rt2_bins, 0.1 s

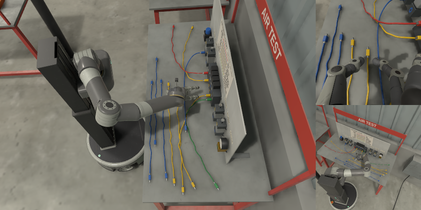R 543 -106 64, 19 63 -75, 96 -29 0, 21, tips 0 -23 176, 30 125 157, 0 21 178, -30 125 156. Base. Camera 343 -923 1368, 3 50 -87, 97 -21 -8

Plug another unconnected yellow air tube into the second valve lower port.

0 129 131 126 128 128 128 218 128 128 128 128 128 128 128 128 128 128 128 128 128 128 128
